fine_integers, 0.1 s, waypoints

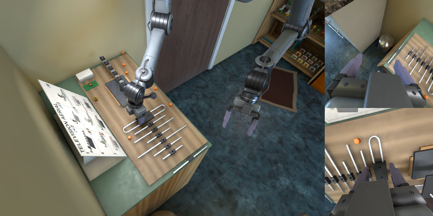R 478 -137 70, 0 0 -100, -39 -92 0, 60. L 372 297 207, 63 11 -76, 17 -98 0, 94. Base. Camera 881 197 967, -48 -24 -84, -50 87 4
47778,-13677,6960,30750,-6302,33,5986,37178,29734,20705,-28821,-2499,-10530,9400,0,0,0

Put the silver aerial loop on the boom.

47764,-13690,5561,30812,-6191,-30,5986,37199,29712,20767,-28916,-2464,-10429,9400,53,-25,6
